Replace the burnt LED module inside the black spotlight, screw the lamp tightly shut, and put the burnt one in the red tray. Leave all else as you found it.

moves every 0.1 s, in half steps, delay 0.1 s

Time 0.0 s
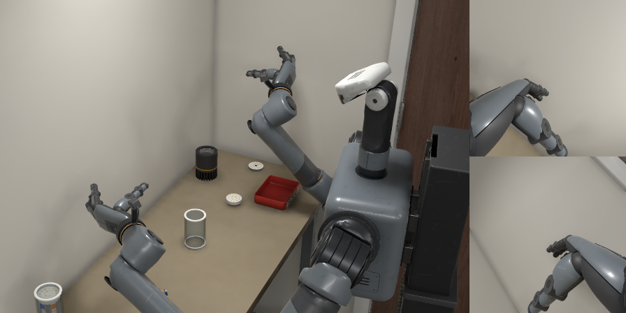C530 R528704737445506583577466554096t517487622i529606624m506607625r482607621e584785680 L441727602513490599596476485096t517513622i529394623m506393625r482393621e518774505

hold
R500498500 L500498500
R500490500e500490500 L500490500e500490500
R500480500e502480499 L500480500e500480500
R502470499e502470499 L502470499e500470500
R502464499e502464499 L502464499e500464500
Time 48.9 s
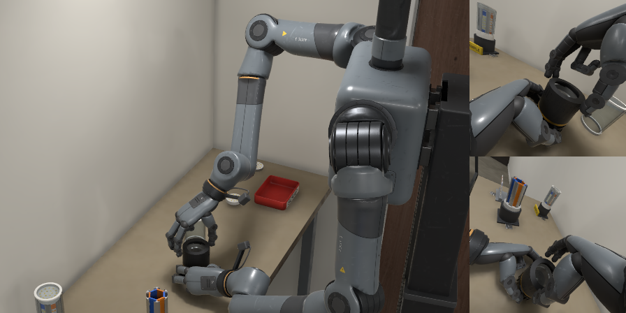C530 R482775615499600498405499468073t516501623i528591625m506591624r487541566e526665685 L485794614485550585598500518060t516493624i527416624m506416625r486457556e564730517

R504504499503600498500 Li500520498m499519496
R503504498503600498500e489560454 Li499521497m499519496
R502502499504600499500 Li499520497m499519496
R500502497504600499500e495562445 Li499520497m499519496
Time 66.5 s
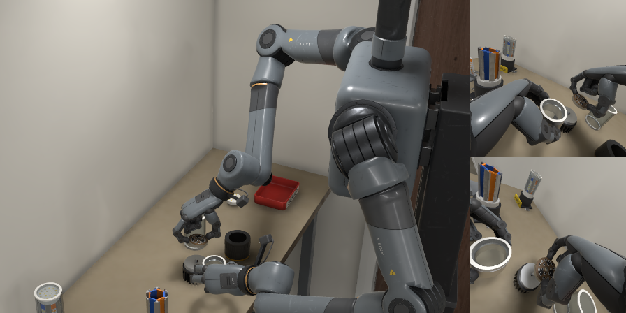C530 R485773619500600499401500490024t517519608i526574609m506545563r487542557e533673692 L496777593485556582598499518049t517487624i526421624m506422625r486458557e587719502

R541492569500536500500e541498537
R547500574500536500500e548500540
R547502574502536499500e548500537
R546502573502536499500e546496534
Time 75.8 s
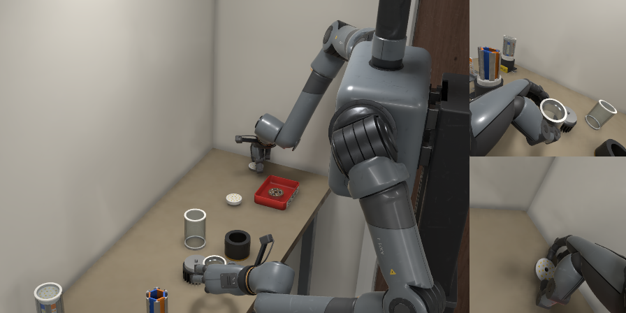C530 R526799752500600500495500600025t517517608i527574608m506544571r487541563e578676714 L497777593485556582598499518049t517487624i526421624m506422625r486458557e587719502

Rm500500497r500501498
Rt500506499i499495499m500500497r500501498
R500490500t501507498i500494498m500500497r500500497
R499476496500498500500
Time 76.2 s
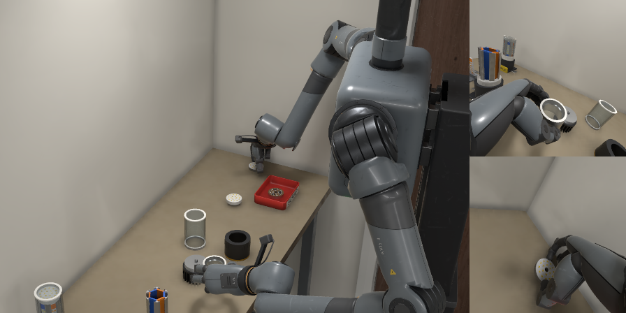C530 R526799752500600500495500600025t517518608i526574609m506544567r487541560e578676714 L497777593485556582598499518049t517487624i526421624m506422625r486458557e587719502

R494458485500492500500m500500497r500501498
R490448468500484500500
R484452450500474500500e517454507
R480464436500466500500m500501499r500501499
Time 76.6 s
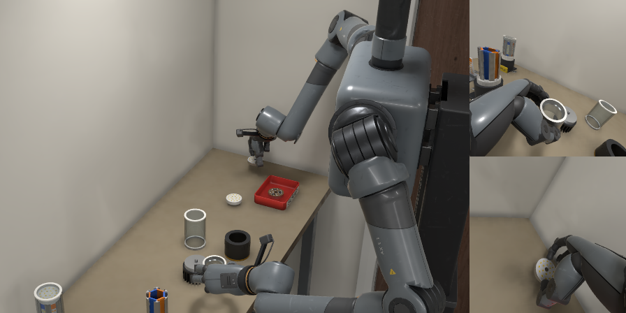C530 R525790747500600500487500599025t517518608i527575609m506544564r487542558e581670715 L497777593485556582598500518049t517487624i526421624m506422625r486458557e587719501

R476472431500462500500
R475474430500460500500
R478474430500462500500
R478472430498462501500
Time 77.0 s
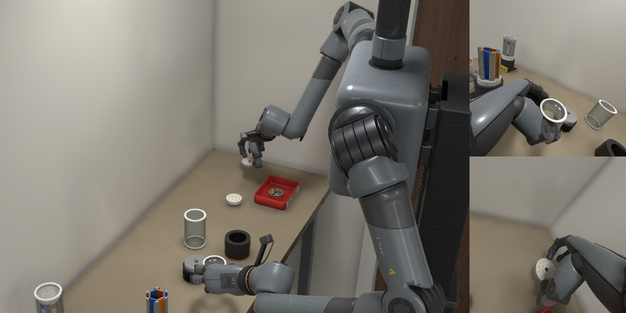C530 R520783732500600501459499591025t517518608i527575609m506545564r486543557e584664716 L497777593485556582598499518049t517487624i526421624m506422625r486458557e587719501

R477472428498462501500
R478472430500462500500
R478474430500462500500e498484501
R478474430497462500500
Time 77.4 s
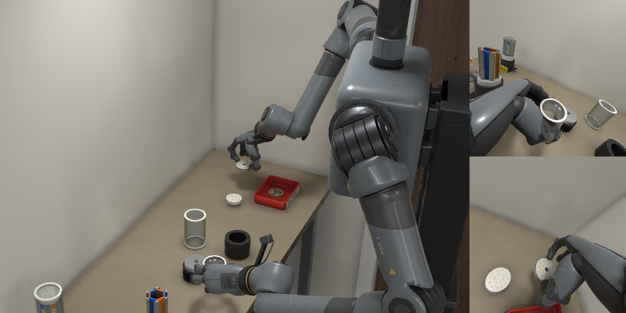C530 R515777717500600501435499576025t517518608i527575609m506545564r486543557e586661716 L497777593485556582598500518049t517487624i526421624m506422625r486458557e587719501

R478472430497462500500
R478472430500462500500
R477472428500462500500
R477474428498462501500
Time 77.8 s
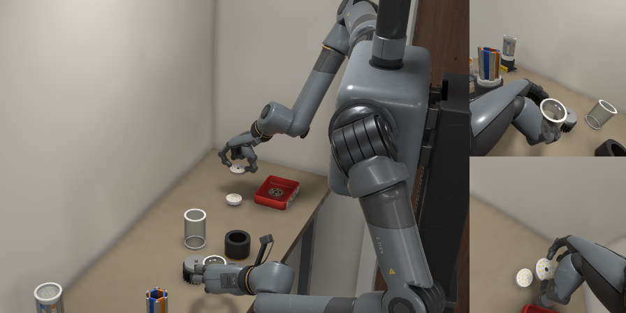C530 R510772702500600501417500555025t517518608i527575609m506545564r486543557e586658716 L497777593485556582598499518049t517487624i526421624m506422625r486458557e587719501

R477478428498462501500
R477484428500462500500e480500499 Le500502500
R475492427500462500500e473506500
R474498425498462501500e467512499
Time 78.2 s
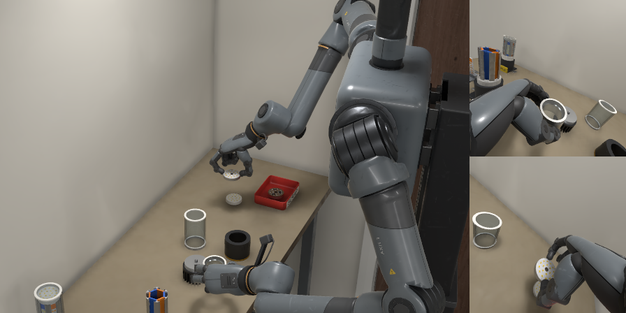C530 R505768686500600501404500529025t517518608i527575609m506545564r486543557e584658716 L497777593485556582598500518049t517487624i526421624m506422625r486458557e587719501

R477500426498462501500
R477498426500464500500
R477500426500462500500
R476500424498462501500
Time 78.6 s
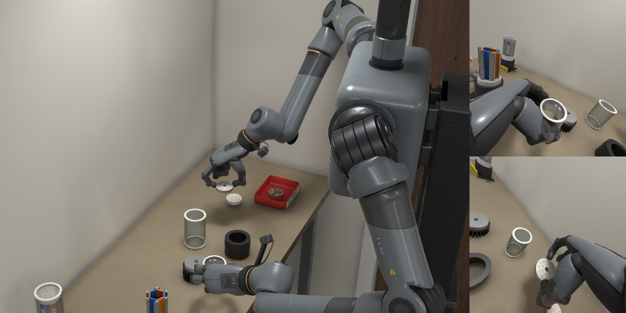C530 R500767670500600500400500501025t517518608i527575609m506545564r486543557e576661716 L497777593485556582598500518049t517487624i526421624m506422625r486458557e587719501

R476500424498462501500
R476498424500462500500e446508486
R475498427500462500500e439502482
R474498425498464501500
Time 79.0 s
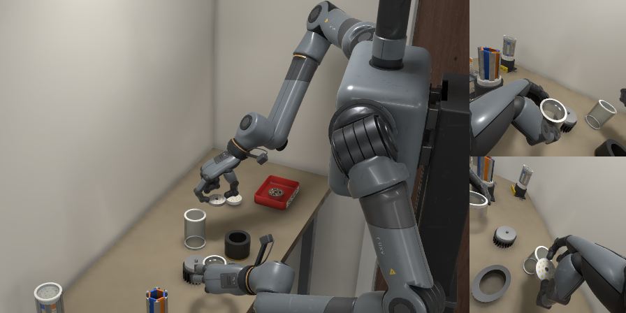C530 R494768653500600500404500473025t517518608i527575609m506545564r486543557e567664713 L497776593485556582598500518049t517487624i526421624m506422625r486458557e587719501

R476498424497464500500
R477498426499462498500
R476498424500462500500
R476500424500462500500
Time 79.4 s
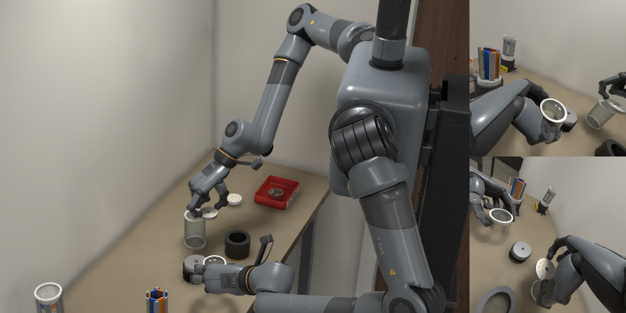C530 R489768637500600500415500447025t517518608i527575609m506545564r486543557e553664708 L497777593485556582598500518049t517487624i526421624m506422625r486458557e587719501

R476500424498462501500
R477500426498462501500
R482510437500464500500
R484524450500464500500
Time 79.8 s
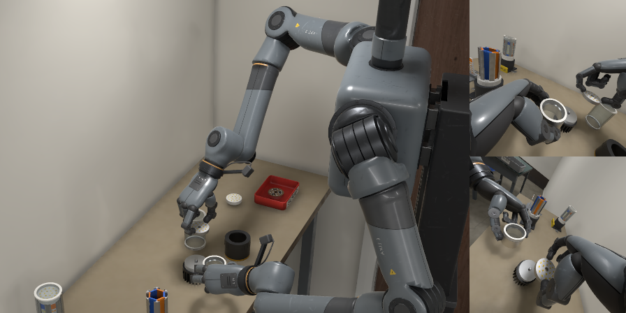C530 R484768621500600500434500425025t517518608i527575609m506545564r486543557e539663699 L497777593485556582598499518049t517487624i526421624m506422625r486458557e587719502

R490546472498464501500
R497560492498468501500
R501556502498478501500
R501540502500488500500
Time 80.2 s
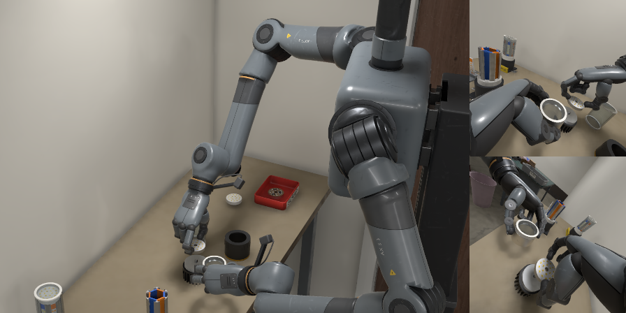C530 R482779616500600500454500411025t517518608i527575609m506545564r486543557e531668691 L497777593485556582598499518049t517487624i526421624m506422625r486458557e587719501

R502522499500496500500
hold
hold
hold
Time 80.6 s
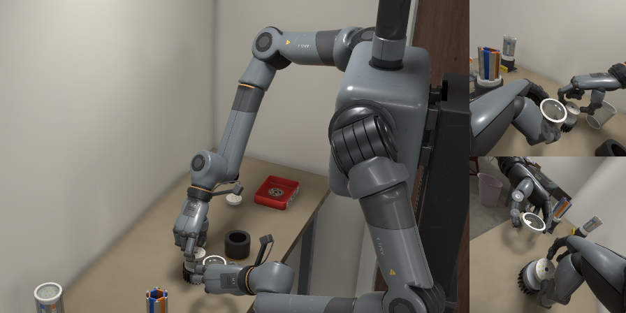C530 R482783616500600500457500410025t517518608i527575609m506545564r486543557e530673689 L497777593485556582598499518049t517487624i526421624m506422625r486458557e587719501

hold
R500504500
R500508500
R502508499
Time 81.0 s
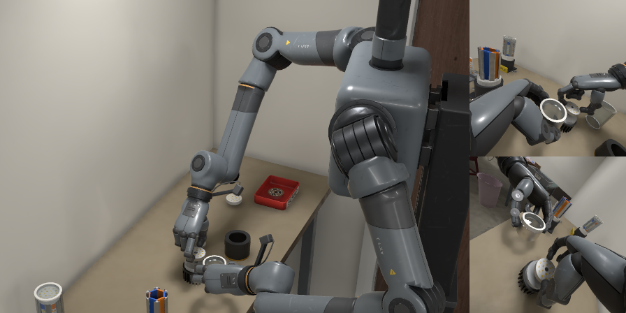C530 R482783616500600500457500410025t517518608i527575609m506545564r486543557e531673689 L497777593485556582598499518049t517487624i526421624m506422625r486458557e587719501

R500508500
R500508500
R500510500
R500510500
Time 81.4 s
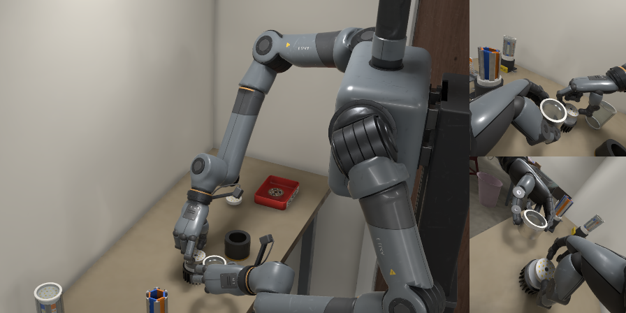C530 R482785616500600500457500410025t517518608i527575609m506545564r486543557e531675688 L497777593485556582598499518049t517487624i526421624m506422625r486458557e587719501

R500510500
R500508500
R501508502
hold
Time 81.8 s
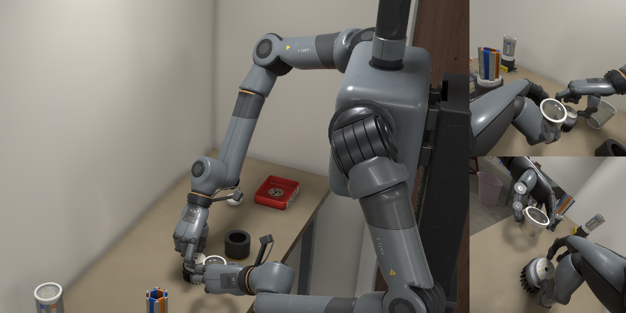C530 R482787616500600500457500410025t517518608i527575609m506545564r486543557e531677688 L497777593485556582598499518049t517487624i526421624m506422625r486458557e587719501

R500502500
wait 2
Rt500505499i499495499
R500500500500498500500t500502500i500498500
R500500500500496500500t500499500i500501500
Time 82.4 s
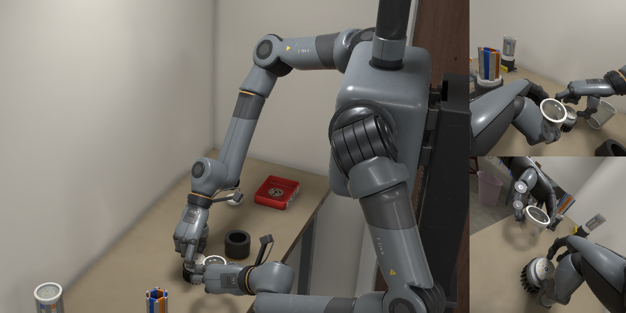C530 R482788616500600500457500410025t517518608i527575609m506545564r486543557e531678688 L497777593485556582598499518049t517487624i526421624m506422625r486458557e587719501

R500500500500496500500t500498500i500502500
Rt500497500i500503500
R500498500500496500500t500497501i500503501
R500494500t500495503i500504503m500499505r500498504
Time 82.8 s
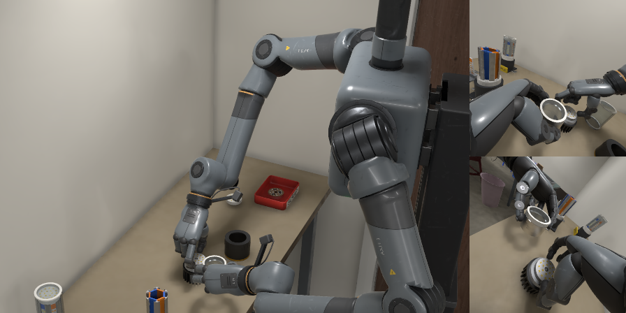C530 R482788616500600500459500409028t517517608i527576609m506545564r486543557e531677687 L497777593485556582598499518049t517487624i526421624m506422625r486458557e587719501

R500490500500498500500m500500506r500499505
R500480500500498500500i500502502m500500506r500499505
R500468500500496500500m500500506r500499505
R502454499500486500500m500499505r500499505
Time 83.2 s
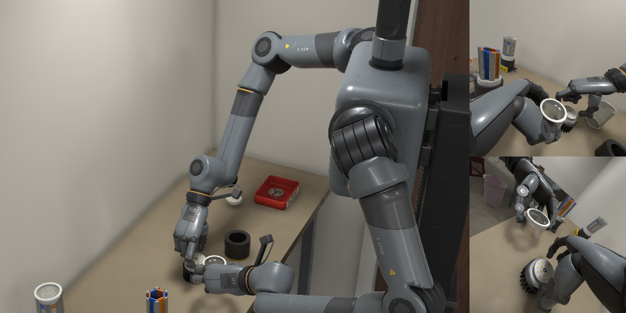C530 R482785616500600500461500408034t517512611i527580612m506545569r487542561e530675688 L497777593485556582598499518049t517487624i526421624m506422625r486458557e587719501

R502446499500476500500m500499504r500499504
R503448500500468500500e485452493
R507458507500464500500m500500501e487460492
R517476517500462500500e496470498
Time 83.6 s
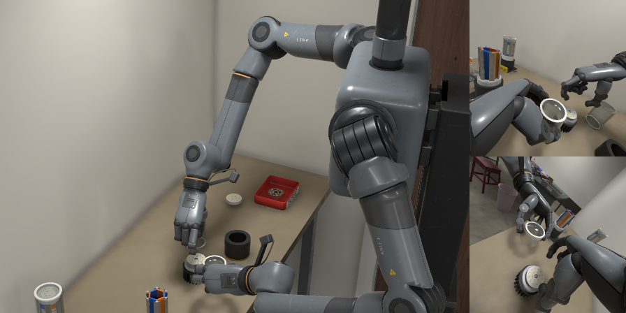C530 R483775616499600500476500403034t517512611i527581612m506544574r487540566e527665687 L497777593485556582598499518049t517487624i526421624m506422625r486458557e587719501

R527490525499462498500
R533498530499464498500
R536500531500464500500 L500500503
R536500531500462500500 L494496512
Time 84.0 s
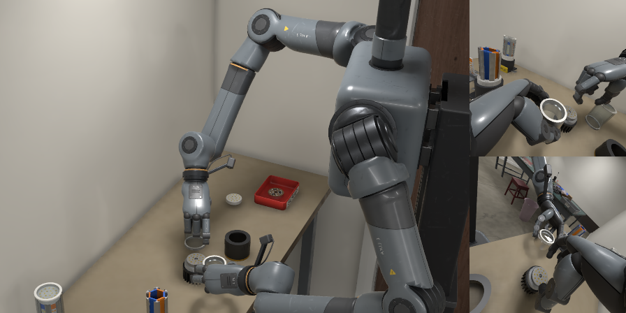C530 R488772621500600500504500400034t517512611i527581612m506544575r487540566e527660687 L497777593485556582598499518049t517487624i526421624m506422625r486458557e587719501

R535500532500462500500 L486492525
R535500532500464500500 L475486544
R535500532500464500500 L468482562
R535500532500462500500e510502510 L463478570
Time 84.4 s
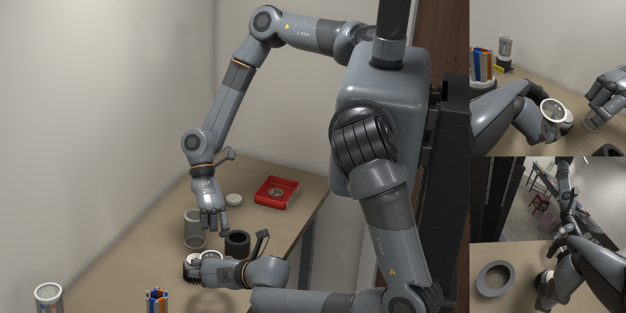C530 R495771628500600500531500405034t517512611i527581612m506544575r487540566e528658689 L494775598485556582598500518049t517487624i526421624m506422625r486458557e588722508

R536500534500462500500e513508515 L464478567
R536500534500464500500e511506512 L471482552e490518563
R536500531500464500500e505502507 L481490533e490510539
R532502529502464499500e503504505 L490494514e495502521
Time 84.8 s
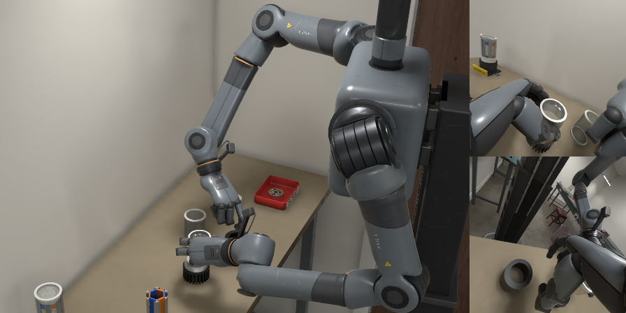C530 R503772635499600499557500417034t517512611i527581612m506544575r487540566e530659691 L486771612485556582598500518049t517487624i526421624m506422625r486458557e587728525

R530508525502464499500e502510503 Le500500507
R521518517500464500500e494516492
R510530508500466500500
R503530500500476500500
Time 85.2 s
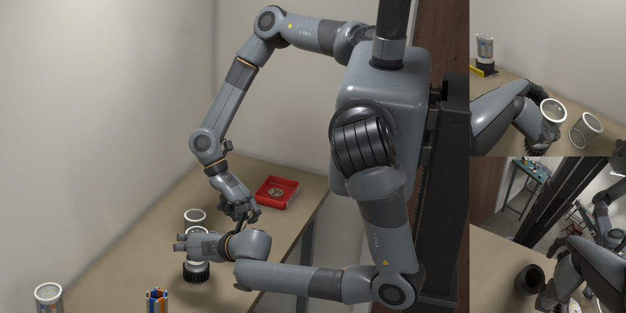C530 R509773641500600500577500436034t517512611i527581612m506544575r487540566e531661692 L485770614485556582598500518049t517487624i526421624m506422625r486458557e586728528

R500524500502486499500
R500512500
hold
hold
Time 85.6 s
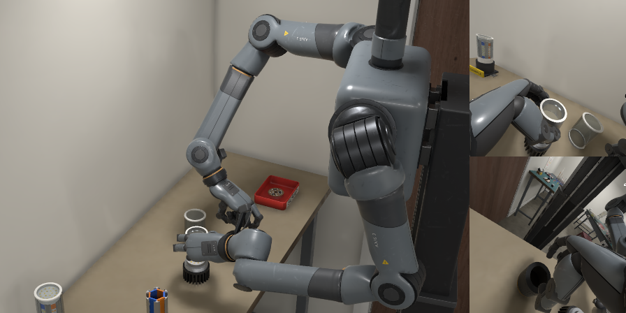C530 R509778641500600500584500446034t517512611i527581612m506544575r487540567e528665688 L485770614485556582598500518049t517487624i526421624m506422625r486458557e586728528

R500500500
Rt500499503i500503504m500500504
Rt500492509i501511510m500505522
Rt500483512i502520512m500527543
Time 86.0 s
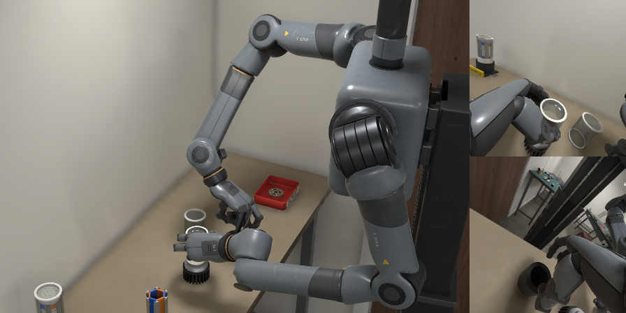C530 R510778641500600500584500446034t517512611i527581613m506544575r487540567e528665688 L485770614485556582598500518049t517487624i526421624m506422625r486458557e586728528

Rt500479508i502518507m500552544
Rt500483503i501510502m500553528
Ri501505499m500539508
Ri500504499m500520500
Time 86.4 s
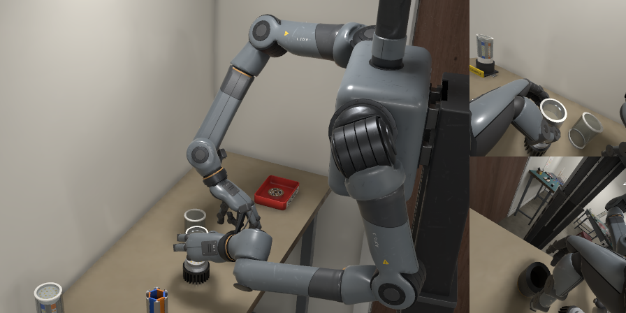C530 R510778641500600500584500446087t517491623i529602624m506587624r487540567e528665688 L485770614485556582598500518049t517487624i526421624m506422625r486458557e586728528

hold
hold
hold
hold
hold
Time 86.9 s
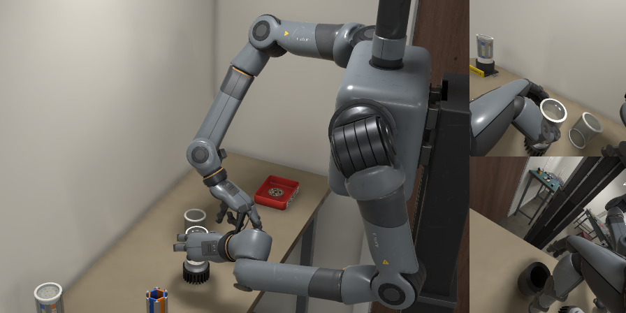C530 R510778641500600500584500446096t516488622i529606623m506607624r487540567e528665688 L485770614485556582598500518049t517487624i526421624m506422625r486458557e586728528

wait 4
R500512500t500507501i500495501m500498500 L498512501
R498524501t500511501i499488501m500492500 L498528504
R497530500t500510501i499486501m500488500 L498540504
R497530500t500507500i499494500m500488500 L497544502
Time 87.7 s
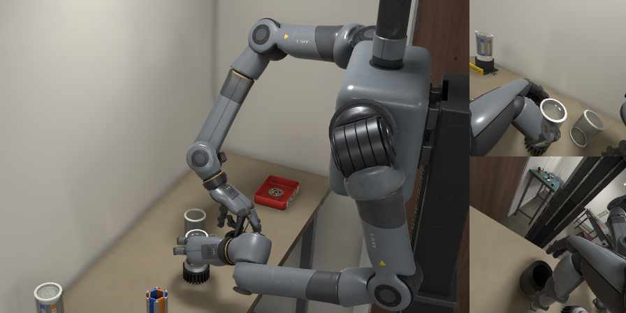C530 R509782641500600500584500446088t517496623i528597625m506602624r487540567e528667687 L485774615485556582598500518049t517487624i526421624m506422625r486458557e584728527

R500528500t500505500i500496500m500495500 L498536501
R500522500t500502500i500499500 L500524500
Rt500506501i500496500m500498500 L502516499
R502502499t500501500i500499500m500497500 L502512499
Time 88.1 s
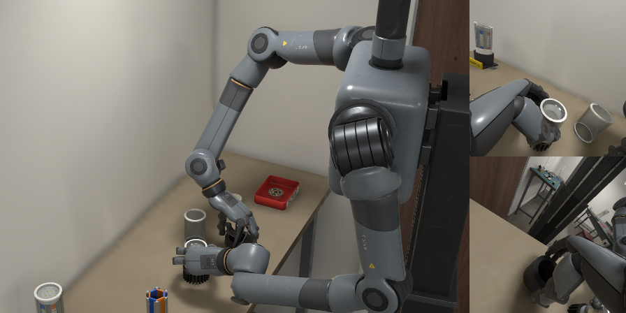C530 R509787641500600500584500446075t517501623i528592625m506594624r487540567e527672685 L484781615485556582598500518049t517487624i526421624m506422625r486458557e579729524

R500500500t500501500 L502514499
L502514499
hold
hold
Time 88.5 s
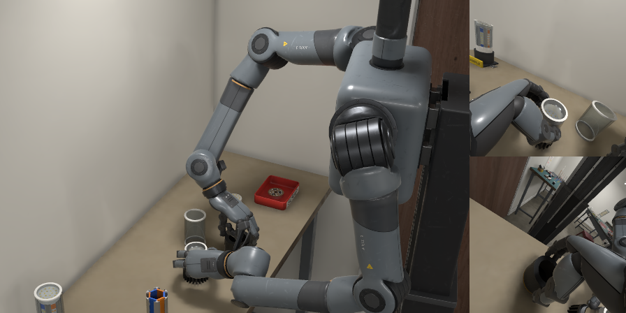C530 R509787641500600500584500446072t517503623i528591625m506592624r487540567e527672685 L485783615485556581598500518049t517487624i526421624m506422625r486458557e578730524

Lt500477496i500512499
hold
Rt500504500i500497500m500497500 Lt500482497i500509499m500509498
R500500500500498500500t500509500i499491500m500491500 Lt501494500i500503500m500503500
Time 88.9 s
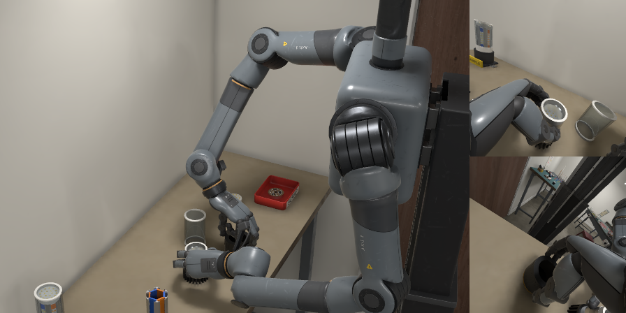C530 R509787641500600500584500446072t517503623i528591625m506591624r487540567e527672685 L485783615485556582598500518049t516487623i526421625m506422625r486458557e578730523

Rt500504500i500498500m500495500 Lt501501500i500499500m500499500
R500500500500496500500t500510500i500495500m500496500r500500499 Lt501501500
Rt501524498i499490500m500491499r500500497 Lt501501500i500498500m500498500
R498500501500498500500t503537493i499482499m500484497 Lt500502500i500498500m500498500
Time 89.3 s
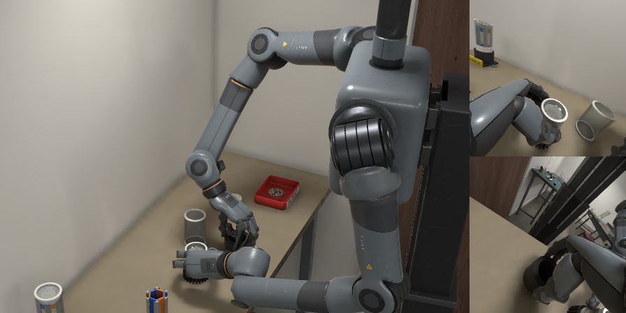C530 R509787641500600500585500448062t517508623i527586625m506587625r487540566e527672685 L485783615485556582598500518053t517489624i527420625m506420625r486458557e578730523

R500500500500496500500t503537493i499481499m500482497r500500497 Lt500505500i501494500m500493500r500501502
Rt504538491i498478497m500479495r500500497 L500498500t500510500i501490500m500489500r500501505
R500498500500496500500r500500497 Lt500507500m500491500r500502506
R500490500t504538491r500500497 L500500500r500501506
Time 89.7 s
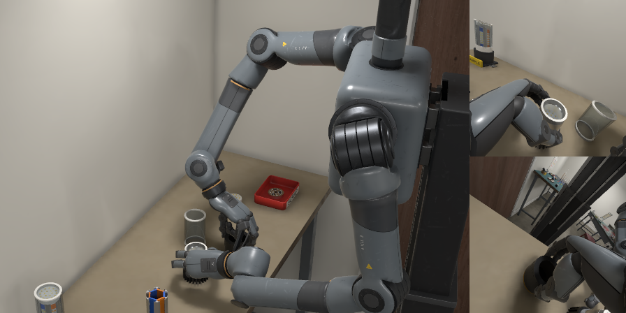C530 R509787641500600500586500450059t516510624i527585625m506586624r487540562e527672684 L485783615485556582598500518067t517496624i527412625m506412625r487459560e578730523

R500478500500494500500m500480496r500500497 L500502500r500501505
R501462502500486500500 L500512503503500500500
R502448499500478500500i498480498r500501498 L500524500506500501500r500500502
R499440498500474500500e501464509 L500534500506500501500r500500501
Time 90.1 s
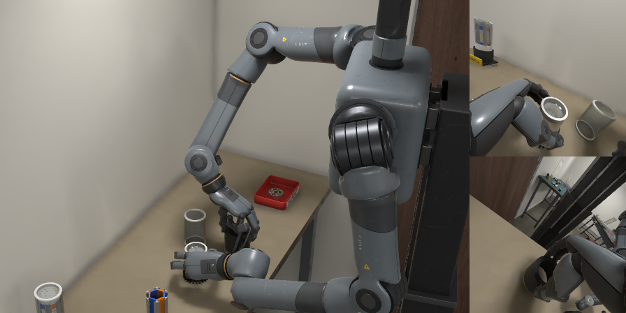C530 R509781641500600500590500457059t516510624i527585625m506586624r487540559e526668685 L485785615485555582598500518072t517498624i528409625m506409625r487460566e576730523

R499442498500474500500t504537492i499481498m500481497r500501498e500470507 L499538498506500501500r500500501
R500458500500480500500e500470503 L500536500507500500500
R501474502499488498500 L500530500506500501500
R501486502t504536492m500482496r500501499 L499516498
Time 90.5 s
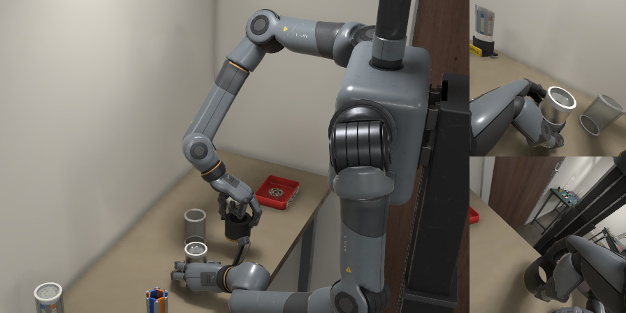C530 R509771641500600500596500472059t516510624i527585625m506586625r487541557e526661686 L485793615485551585598499518072t517498624i528409625m506409625r487460567e567731518

R500496500500498500500
hold
hold
R500488500500496500500 Lt500497500i500502500m500503500
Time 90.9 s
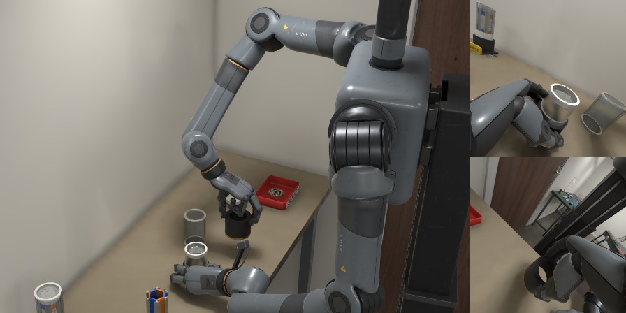C530 R509770641500600500596500474059t516510624i527585625m506586625r486542556e526660686 L484794615484550585598500518072t517498624i528409625m506409625r487460567e564730518

R500476500500488500500 L502500499t500491500i499508500m500508500
R499458498500478500500 Lt500488500i499511500m500512500
R499448496500470500500 L502500499t500499500i500499500m500500499
R487454485500464500500 Lt500489500i500501500m500502499r500500499
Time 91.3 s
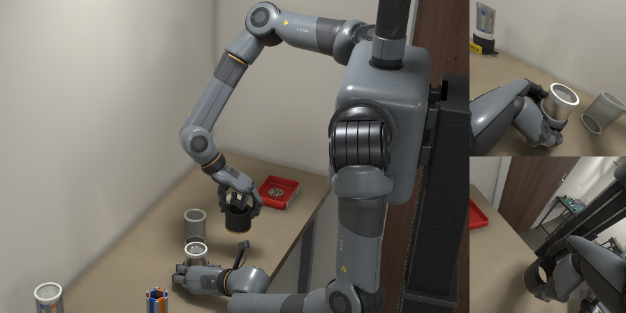C530 R509764641500600500599500485059t516510624i527585625m506586625r486542556e525656685 L485794615484551585598500518063t517494624i527415625m506415625r487460567e564730518

R473470472500462500500 Lt501474498i499508500m500509498r500500497
R458486461500462500500 Lt502461493i499518499m500518497
R451494454500462500500 Lr500500497
R448500451500462500500 Lt503461492i498520498m500521496r500500497
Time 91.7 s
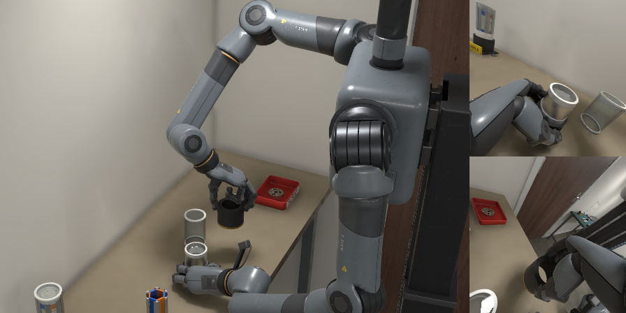C530 R502758635500600500599500513059t516510624i527585625m506586625r486542556e520652678 L485794615485551585598500518061t517491624i527414625m506414624r487460564e564730518

R448500451500462500500 Lr500500497
R449500452500462500500 Lr500500497
R451502454500462500500 Lr500500497
R453510455498464501500
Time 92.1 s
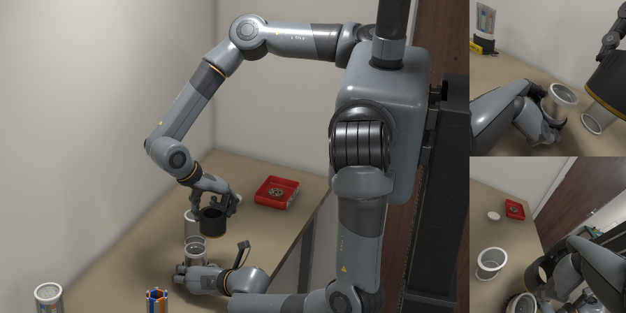C530 R491758624501600500591499541059t516510624i527585625m506586625r486542556e514656662 L485794615484551585598500518060t517491624i527414625m506414624r487460560e564730518

R457516459500468503500 Lr500499498
R470520472500476503500
R484520484501486502500
R494512495500494500500t505535492 Lr500499498
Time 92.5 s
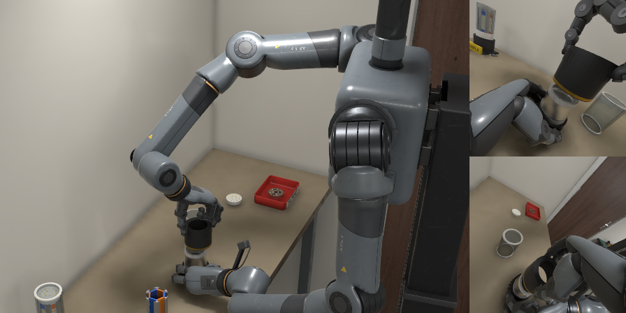C530 R483761617500600500581500559059t516510624i527585625m506586625r486542556e512662649 L485794615485550585598499518060t517491624i527414625m506414624r487459558e564730518

hold
hold
hold
R498502501
R496508501
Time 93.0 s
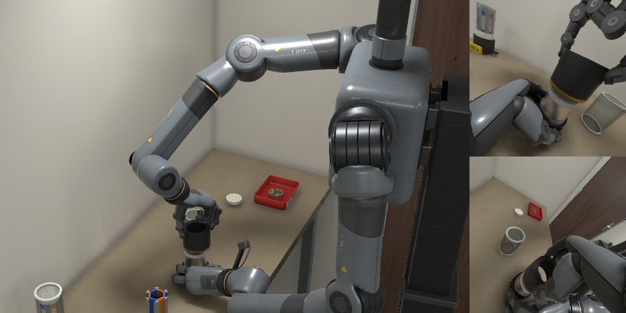C530 R482762616501600500580500560059t517510624i527585625m506586624r486542556e512663647 L485794615485551585598499518060t517491624i527414625m506414624r487458556e564730518

R498510501t503534493i499482498m500483497
R498510501
R498510501
R500510500
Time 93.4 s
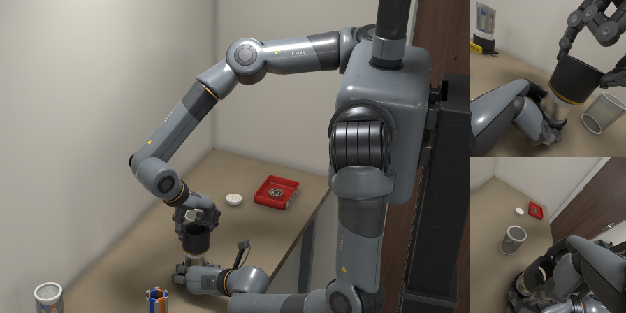C530 R482764617501600500580500560059t517510624i527585625m506586624r486542556e512665646 L485794615485551585598499518060t517491624i527414625m506414624r487458556e564730518

R502510499
R502508499
R500504500
hold
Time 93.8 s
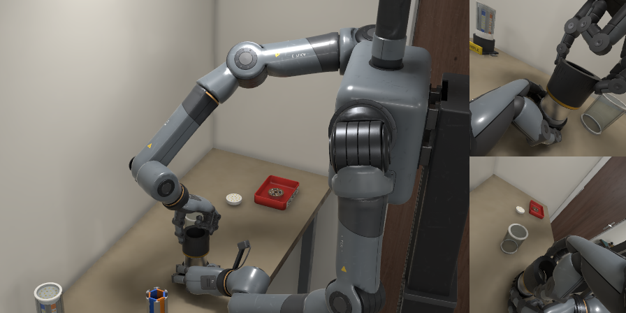C530 R482767616501600500580500560059t517510624i527585625m506586624r486542556e513667646 L485794615485551585598499518060t517491624i527414625m506414624r487458556e564730518

hold
hold
R500510500t502531495i499484499m500485498
R500522500t502528496i499485499m500486498
R502532499t502527496i499486499m500487498e508534497
